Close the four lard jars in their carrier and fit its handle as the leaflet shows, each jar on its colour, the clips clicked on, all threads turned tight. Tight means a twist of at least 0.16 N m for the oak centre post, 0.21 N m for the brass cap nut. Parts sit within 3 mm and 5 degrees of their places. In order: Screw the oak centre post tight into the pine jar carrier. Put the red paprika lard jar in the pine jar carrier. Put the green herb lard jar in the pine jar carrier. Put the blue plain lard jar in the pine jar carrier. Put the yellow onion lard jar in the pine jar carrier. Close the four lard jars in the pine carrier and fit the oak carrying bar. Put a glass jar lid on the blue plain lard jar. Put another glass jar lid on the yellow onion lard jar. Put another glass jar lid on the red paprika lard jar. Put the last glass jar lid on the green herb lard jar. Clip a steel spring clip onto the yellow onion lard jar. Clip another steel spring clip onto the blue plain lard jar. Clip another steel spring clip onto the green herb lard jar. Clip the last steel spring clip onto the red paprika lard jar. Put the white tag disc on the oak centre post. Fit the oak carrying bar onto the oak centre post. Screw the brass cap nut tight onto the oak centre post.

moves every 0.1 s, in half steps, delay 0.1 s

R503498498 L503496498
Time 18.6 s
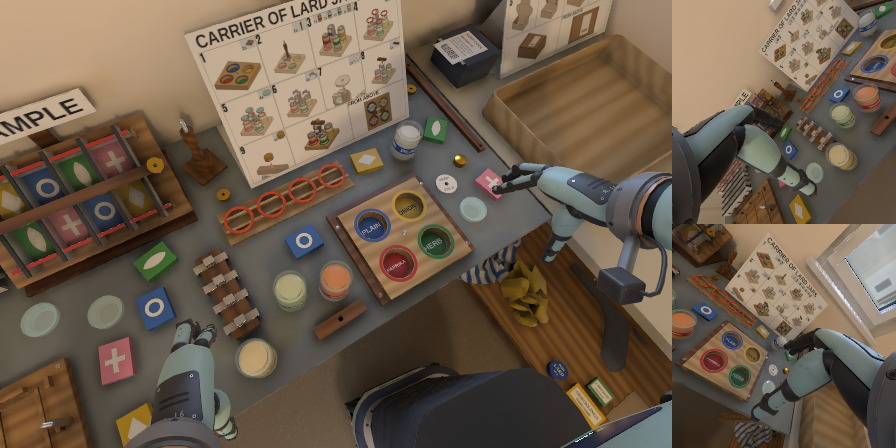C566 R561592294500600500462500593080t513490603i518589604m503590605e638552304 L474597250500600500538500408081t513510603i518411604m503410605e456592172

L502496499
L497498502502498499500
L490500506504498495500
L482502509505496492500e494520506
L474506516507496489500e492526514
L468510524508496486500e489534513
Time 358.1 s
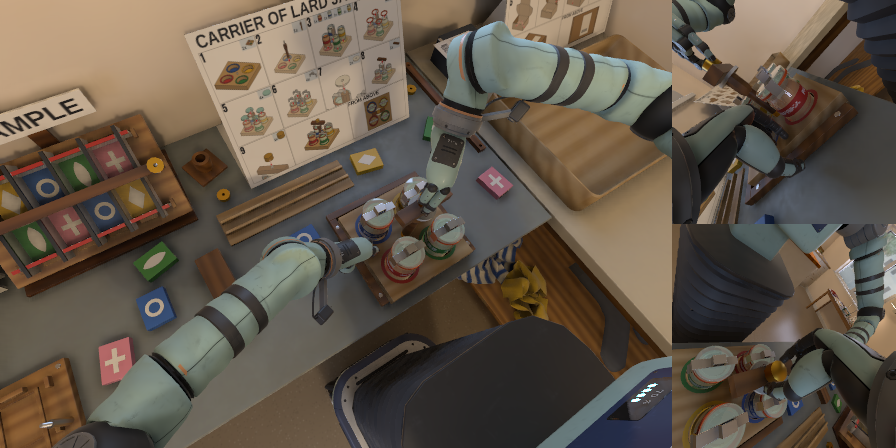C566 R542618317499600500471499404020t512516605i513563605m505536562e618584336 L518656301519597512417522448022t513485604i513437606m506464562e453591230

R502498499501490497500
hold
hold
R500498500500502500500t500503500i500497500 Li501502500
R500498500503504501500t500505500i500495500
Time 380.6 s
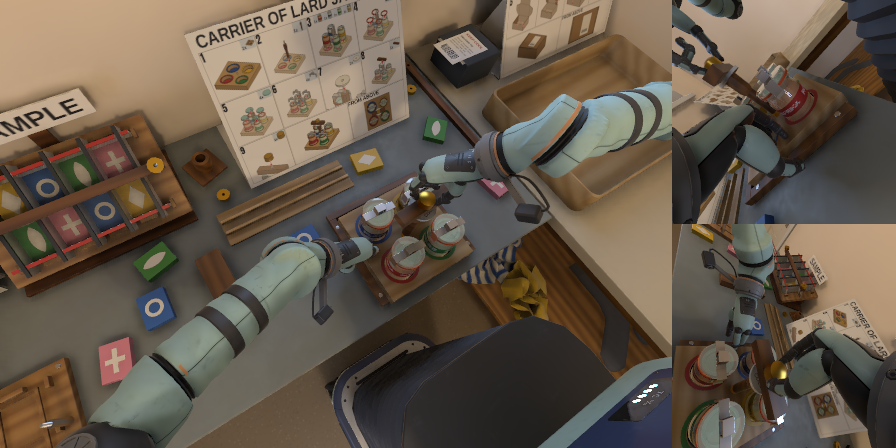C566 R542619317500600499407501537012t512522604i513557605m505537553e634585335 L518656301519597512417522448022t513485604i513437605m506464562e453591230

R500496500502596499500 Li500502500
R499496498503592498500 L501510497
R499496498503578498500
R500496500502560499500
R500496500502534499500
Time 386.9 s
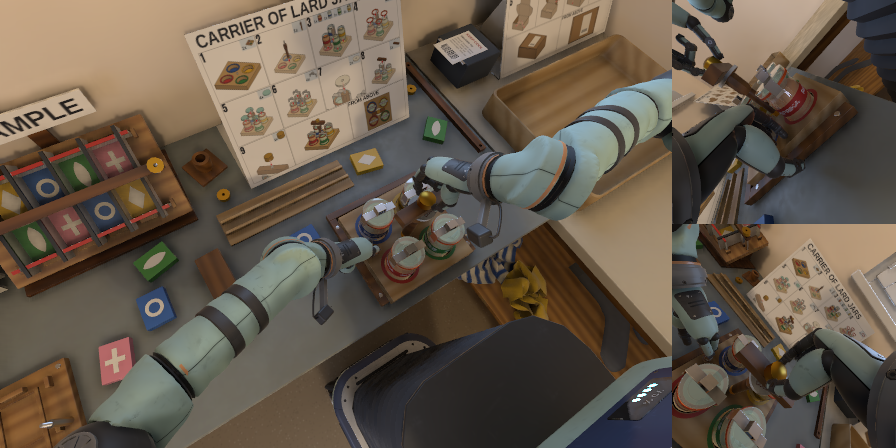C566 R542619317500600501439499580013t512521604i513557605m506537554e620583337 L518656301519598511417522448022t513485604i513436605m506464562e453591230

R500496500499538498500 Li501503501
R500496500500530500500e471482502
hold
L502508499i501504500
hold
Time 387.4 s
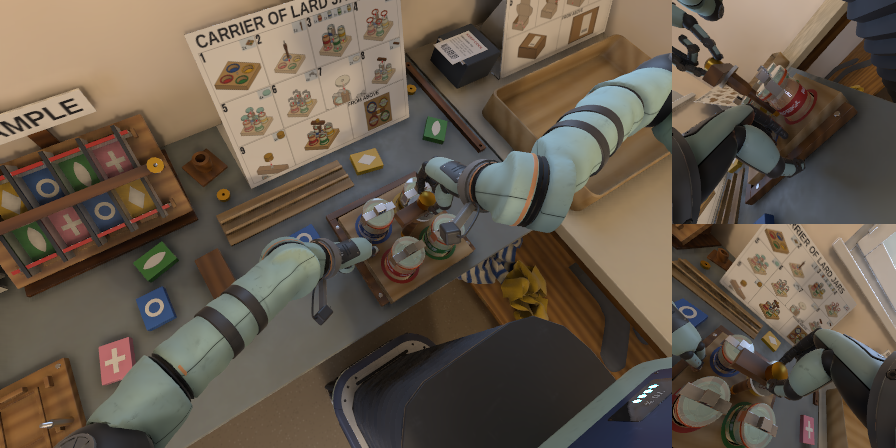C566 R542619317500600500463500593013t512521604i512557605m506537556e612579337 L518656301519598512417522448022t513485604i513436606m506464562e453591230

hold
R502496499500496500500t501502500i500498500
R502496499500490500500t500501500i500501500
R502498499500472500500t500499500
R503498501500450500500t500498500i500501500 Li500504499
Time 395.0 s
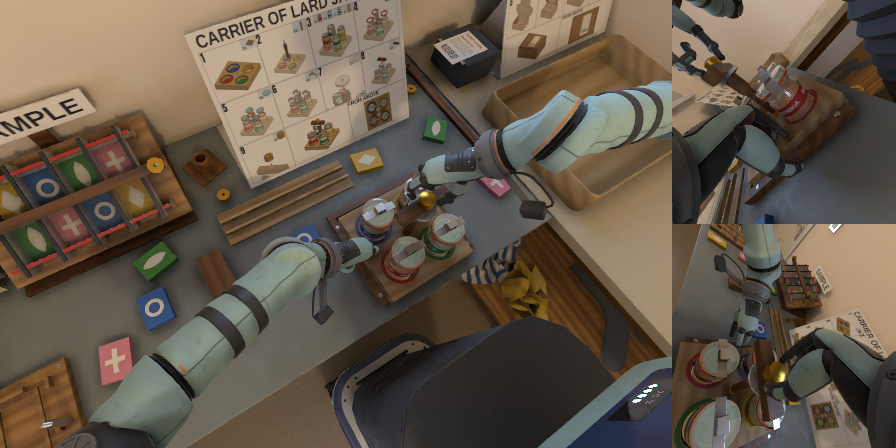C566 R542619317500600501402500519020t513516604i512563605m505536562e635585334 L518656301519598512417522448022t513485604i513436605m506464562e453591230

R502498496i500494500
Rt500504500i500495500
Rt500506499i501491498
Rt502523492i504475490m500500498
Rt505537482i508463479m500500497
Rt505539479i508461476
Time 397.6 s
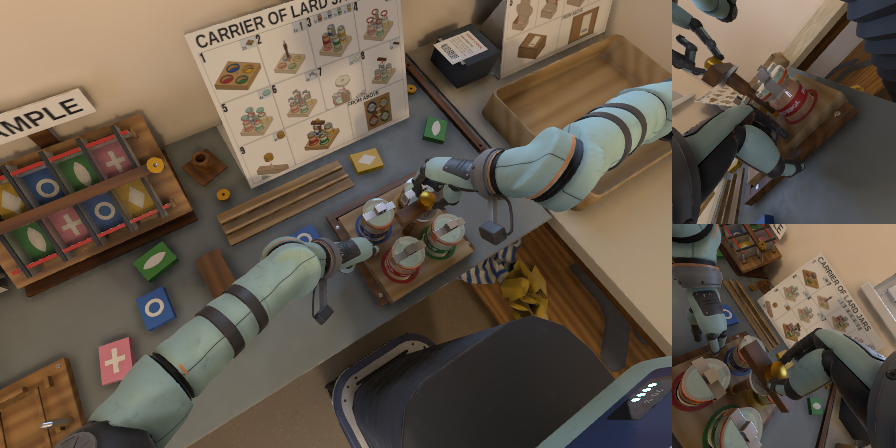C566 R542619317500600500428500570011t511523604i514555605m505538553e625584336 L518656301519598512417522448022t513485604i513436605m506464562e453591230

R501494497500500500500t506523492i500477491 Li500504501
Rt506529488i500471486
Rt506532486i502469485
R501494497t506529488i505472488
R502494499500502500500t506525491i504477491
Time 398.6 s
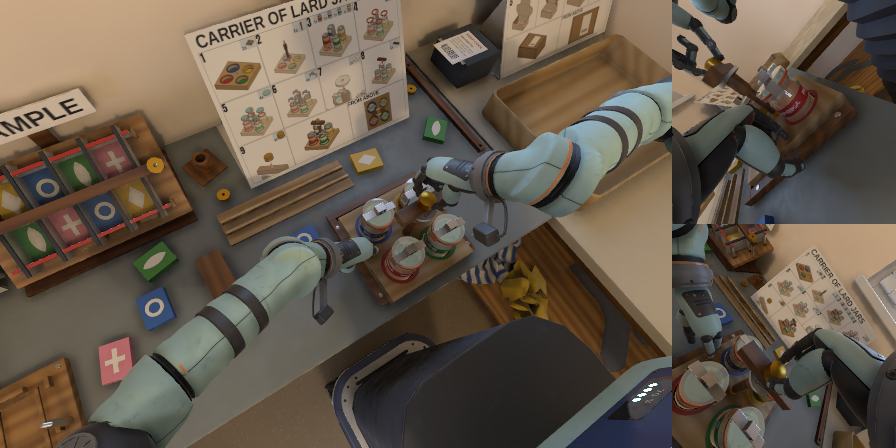C566 R542619317500600500435500576011t513522604i514556606m505538553e622585336 L518656301519597512417522449022t513485604i513437606m506464562e453591230

L501508497i500503500
hold
hold
Rt504513496i501487496
Rt501502500i501498500 L501510497
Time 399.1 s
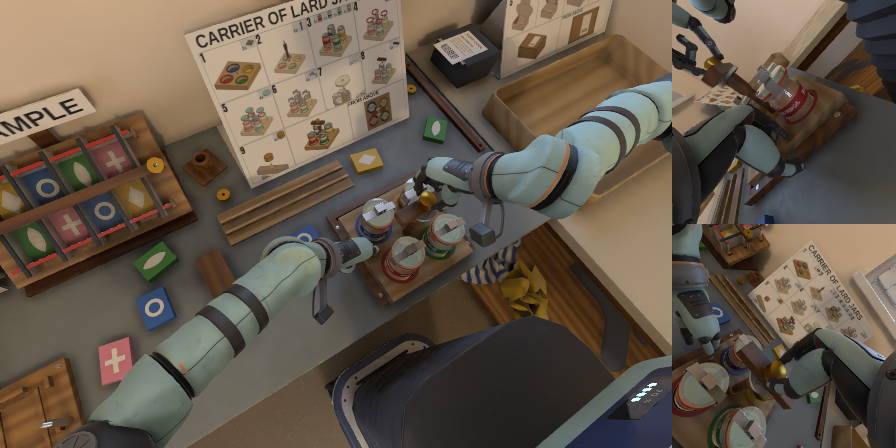C566 R542619317499600500437500577011t513522604i513556606m505538553e622584336 L518656301519598511417522449022t513485604i513436605m506464562e453591230

Rt500499500i500501500
Rt500499500i500501500
Rt500498500i500501500
R500498500t501498500i501501500
Rt500495500i500504500m500499503
Rt500496500i499504499m500499506
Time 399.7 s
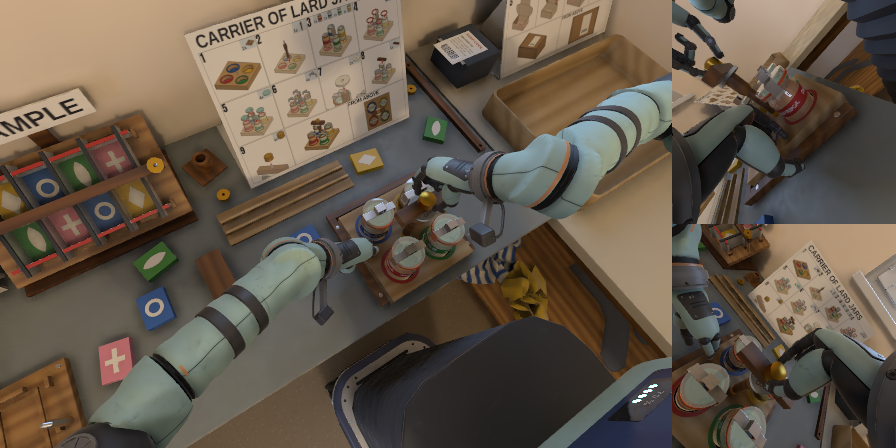C566 R542619316500600500437500578016t513519605i514560606m505538553e621584336 L518656301519598512417522448022t513485604i512436605m506464562e453591230

Rm500499506
Rt500499500m500500505
Rm500500504
Li501503500
Ri500499500
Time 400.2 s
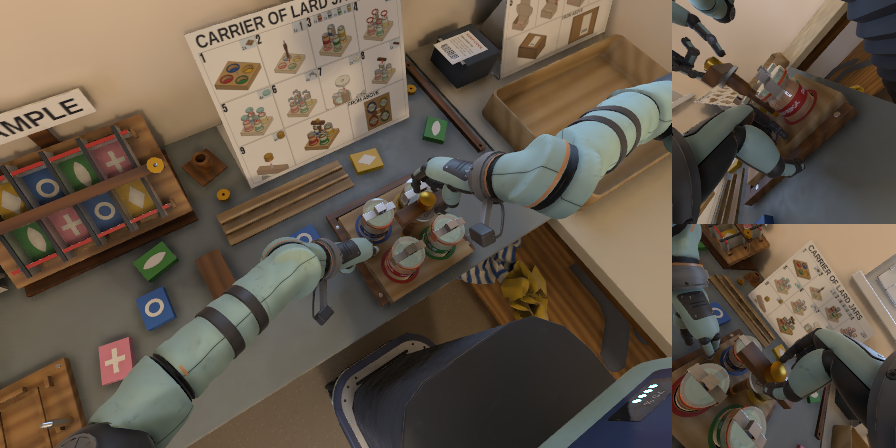C566 R542619316500600500437500578021t512516604i513563605m505536561e621584336 L518656301519597512417522448022t513485604i512436605m506464562e453591230

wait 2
R502480499t500495500i500505500 L501492497t500505500i502499501
R504462502t500490500i500511500 L499470498t500511500i502491501
R518448510500496500500t500488500i500512500 L491438496499498503500t500512500i501488500
R537444522500490500500 L481420488497492502500t500508500i499490499
R556462538500484500500 L461426479493482504500
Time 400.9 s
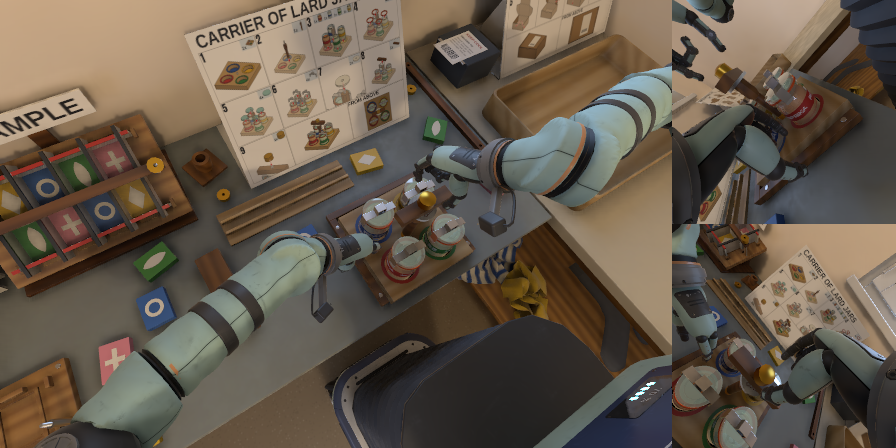C566 R544612318499600500436500577033t512508605i513572605m505536562e623579338 L517650301518598511417521448034t513493605i514429606m506464562e451586230

R571482550500480500500 L442440470490472504500e470428455
R578490558500478500500e622500465 L431448467489468502500e474432443
R578492558500478500500 L428448467490468504500
R578494558500478500500 L427450465490468504500
R576494559502478499500 L425450466490466504500
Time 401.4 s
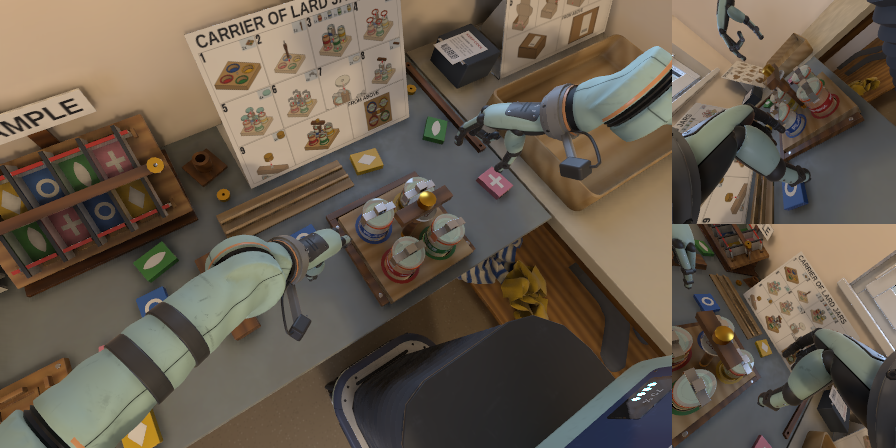C566 R562606332499600499423500563040t512503605i513575605m505536562e653574331 L501633294512599508433514427041t513497605i513424605m506464562e443566217

R575492557502476499500 L425450466491466505500
R574494556500476500500 L427452465491468505500
R568504550500480500500 L428452467491468505500
R557514543502484499500e529488471 L426450468494468506500
R535522526502490499500e512510485 L426450468494468506500
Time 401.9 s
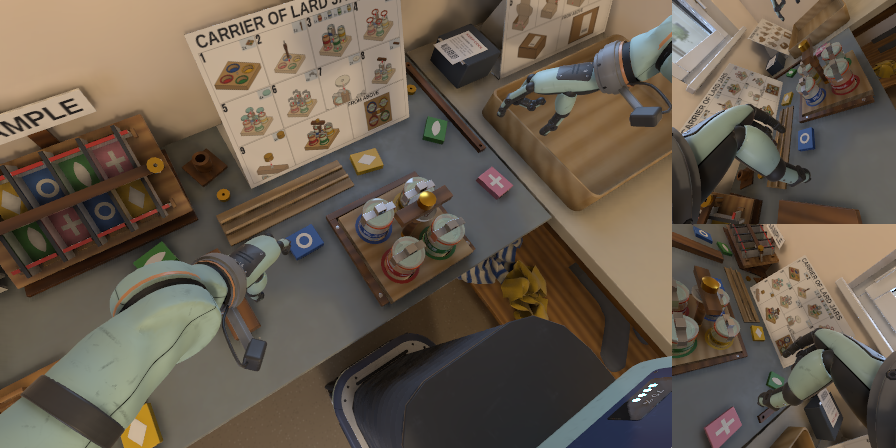C566 R583606348499600499411500546040t512503605i513575605m505536562e674563317 L480619284506600503460505409041t513497605i513424605m506464562e443552198

R514526508e502518496 L426452468494466506500
R504516500e497514502 L432462469494468506500
R501502497e497502502 L438474472494474506500
L461498482496484505500
L485518491499492503500
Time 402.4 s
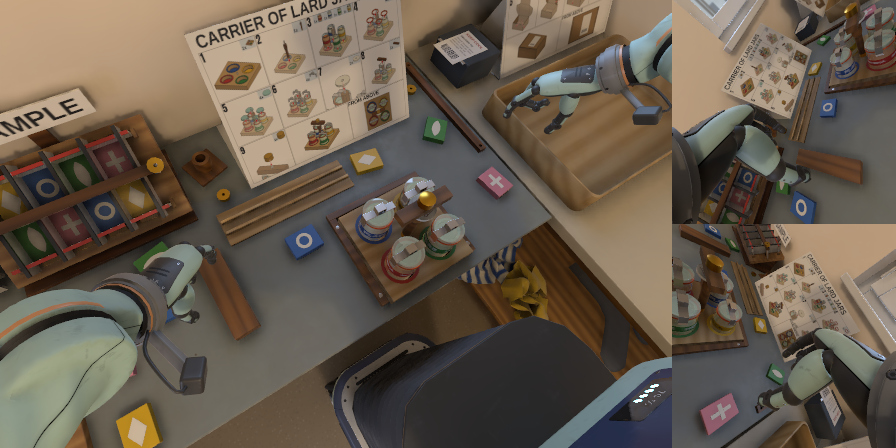C566 R587611351499600500409500542040t512503605i513575605m505536562e677565314 L460608276501600499488499401041t513497605i513424605m506464562e447543184

L498516497
L502504499
hold
hold
hold
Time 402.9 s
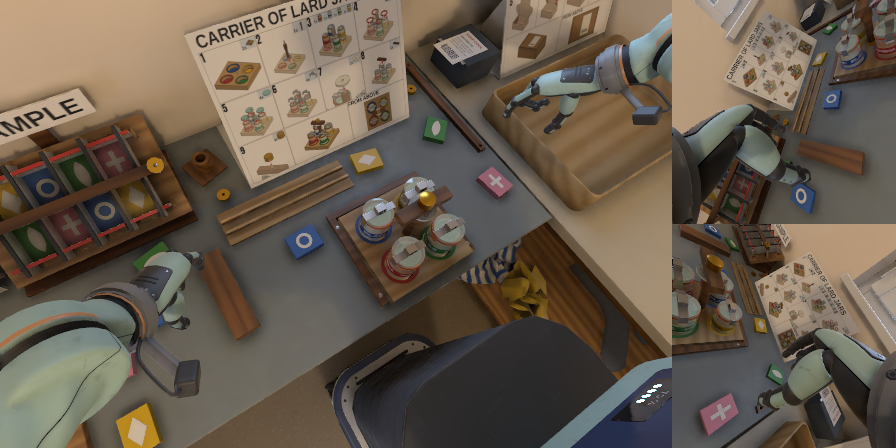C566 R587611351500600500409500542040t512503605i513575605m505536562e677565314 L458611275500600498492498400041t513497605i513424605m506464562e447543184

hold
hold
hold
hold
hold
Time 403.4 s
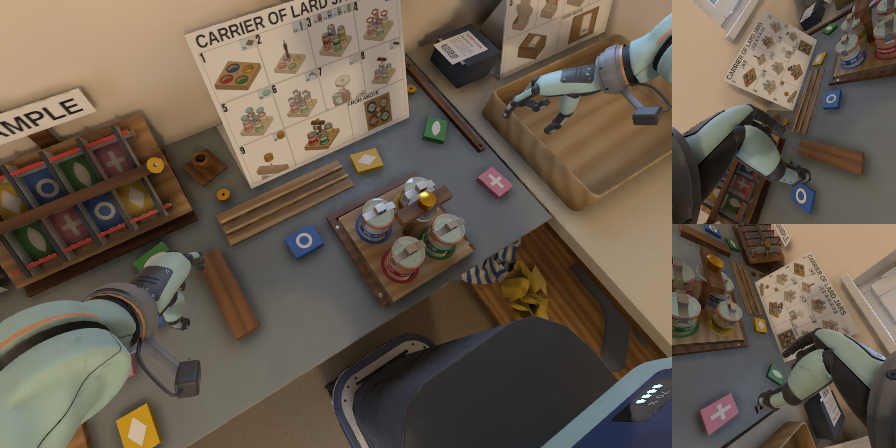C566 R587611351500600500409500542040t512503605i513575605m505536562e677565314 L458611275499600498492498400041t513497605i513424605m506464562e447543184

hold
hold
hold
hold
hold
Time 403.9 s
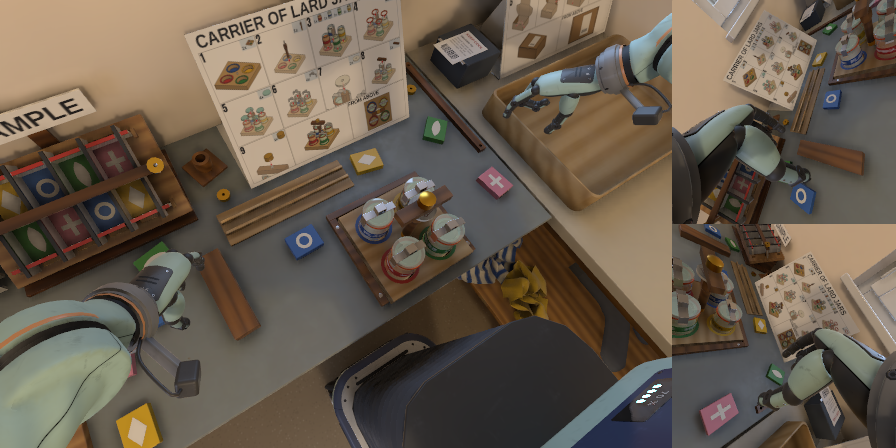C566 R587611351500600500409500542040t512503605i513575605m505536562e677565314 L458611275499600498492498400041t513497605i513424605m506464562e447543184

done
